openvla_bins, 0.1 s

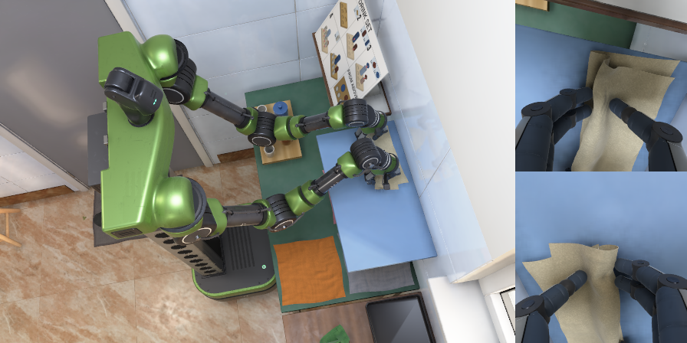R 421 23 1520, 13 38 92, -99 12 9, 32, tips 0 -25 145, 12 24 146, -12 23 147. L 403 -118 1581, 13 38 91, 96 -29 -1, 19, tips 0 18 145, 12 -18 147, -12 -18 146. Base. Camera 1825, -13 -38 -91

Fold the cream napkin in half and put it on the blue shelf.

128 128 128 128 128 128 49 128 129 128 128 127 128 128 127 128 128 128 128 128 128 128 21 128 127 128 128 129 128 128 129 128 128 128 128
